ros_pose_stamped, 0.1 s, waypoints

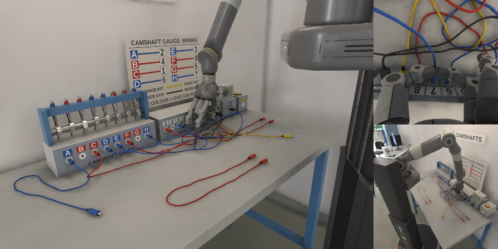R 431 -370 902, 6 2 -100, 48 87 5, 0, tips 0 -12 159, 30 98 176, 0 9 161, -30 98 176. Base. Camera 229 698 1255, 25 -91 -33, -97 -25 -4
pose: {position: {x: 0.4311, y: -0.3705, z: 0.9019}, orientation: {x: 0.250, y: 0.968, z: 0.019, w: 0.025}}
gripper: {position: 0.0000}
thumb: {thumb_x: 0.0000, thumb_y: -0.0123, thumb_z: 0.1592}
index: {index_x: 0.0303, index_y: 0.0978, index_z: 0.1757}
middle: {middle_x: 0.0000, middle_y: 0.0089, middle_z: 0.1607}
ring: {ring_x: -0.0303, ring_y: 0.0978, ring_z: 0.1757}
base: {forward: 0.0000, left: 0.0000, turn_left: 0.000}

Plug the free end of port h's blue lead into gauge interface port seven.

pose: {position: {x: 0.4303, y: -0.3695, z: 0.9028}, orientation: {x: 0.249, y: 0.968, z: 0.020, w: 0.024}}
thumb: {thumb_x: 0.0000, thumb_y: -0.0083, thumb_z: 0.1552}
index: {index_x: 0.0303, index_y: 0.1058, index_z: 0.1707}
middle: {middle_x: 0.0000, middle_y: 0.0009, middle_z: 0.1557}
ring: {ring_x: -0.0303, ring_y: 0.1048, ring_z: 0.1717}
base: {forward: -0.0003, left: 0.0000, turn_left: 0.000}
